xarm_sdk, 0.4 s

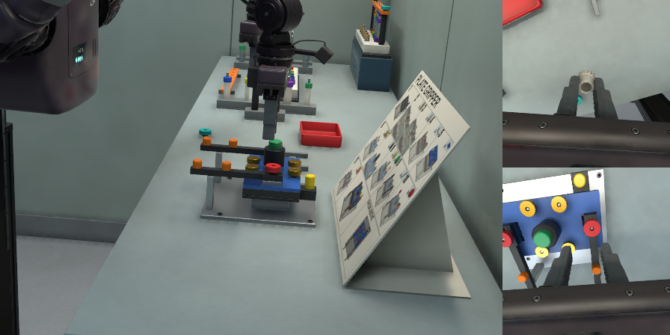R 522 -110 164, 0 0 -100, 4 -100 0, 36. L 441 305 183, 0 0 -100, -35 -94 0, 17. Base. Camera 653 -1411 525, -12 94 -32, 99 14 6
right.set_servo_cartesian([521.8, -110.0, 164.2, 179.8, -0.1, 2.5])
right.set_gripper_position(279)
left.set_servo_cartesian([440.8, 305.5, 182.7, 179.8, 0.1, -20.4])
left.set_gripper_position(135)
base.move(0.0, 0.0, 0.0)

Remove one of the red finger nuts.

right.set_servo_cartesian([533.7, -120.1, 109.2, 179.8, -0.1, 2.5])
left.set_servo_cartesian([441.5, 305.1, 182.5, 179.9, 0.1, -20.4])
left.set_gripper_position(0)
